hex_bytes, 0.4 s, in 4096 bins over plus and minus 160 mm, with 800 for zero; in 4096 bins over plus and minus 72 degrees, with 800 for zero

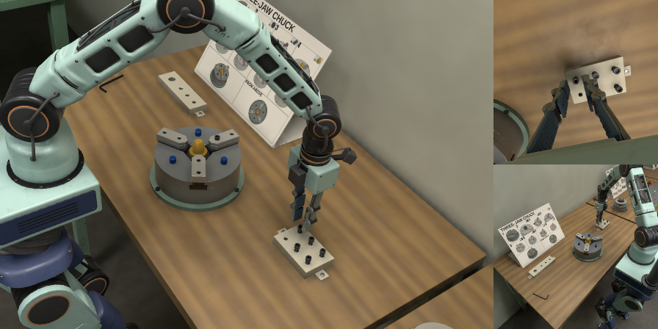R 205 977 943, 1 100 0, 56 0 -83, 27. Base. Camera 1049, 5 66 75, 100 -8 0

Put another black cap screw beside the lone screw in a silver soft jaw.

7FC7FF897800800800DAD800800800
